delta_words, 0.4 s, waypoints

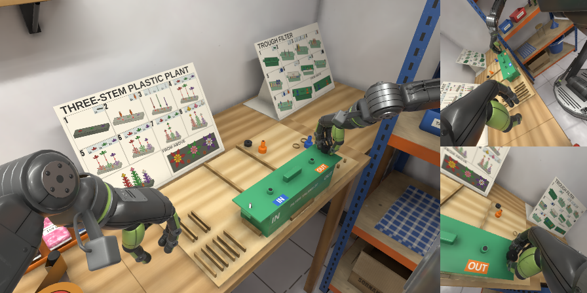R 295 504 670, 0 100 1, -44 -1 90, 19, tips 13 30 124, 21 65 125, 4 64 125, -13 60 122, -27 61 109. L -101 412 284, 1 100 0, -73 0 -68, 20, tips 15 -30 124, 24 -64 126, 6 -65 126, -10 -40 66, -21 -39 60. Base. Camera 614, 0 60 80, 100 0 0

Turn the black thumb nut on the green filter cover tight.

R down 1 away 1 cw 22 close 15t507521492i499487496m501492497r500500500l500500500 L left 1 away 1 tipaway 0 close 1t500500500i500501500m500500500r500500500l500500500 B500500500
